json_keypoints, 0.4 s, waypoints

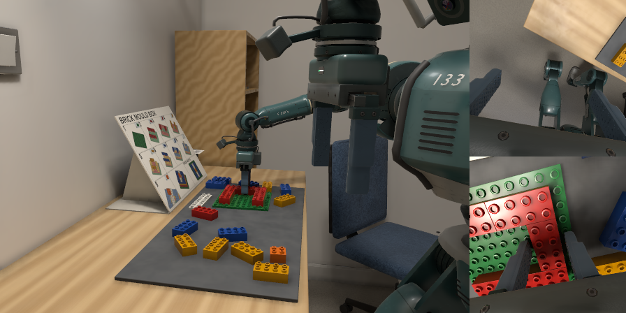R 370 -501 35, 0 -1 -100, -24 -97 1, 42. L 350 226 272, 0 0 -100, 0 -100 0, 110. Base. Camera 499 632 368, -8 -98 -20, -100 8 2
{"right": {"points": [370.6, -500.2, 155.4, 377.6, -470.6, 35.2, 362.9, -531.2, 35.6]}, "left": {"points": [350.2, 225.9, 391.8, 350.3, 160.8, 271.8, 350.1, 290.8, 271.7]}, "base": [0.0, 0.0, 0.000]}

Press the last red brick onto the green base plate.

{"right": {"points": [388.9, -475.6, 191.6, 397.3, -446.2, 71.5, 378.5, -505.7, 71.8]}, "left": {"points": [350.2, 225.9, 391.6, 350.3, 160.8, 271.6, 350.1, 290.8, 271.5]}, "base": [-0.1, -0.1, 0.000]}
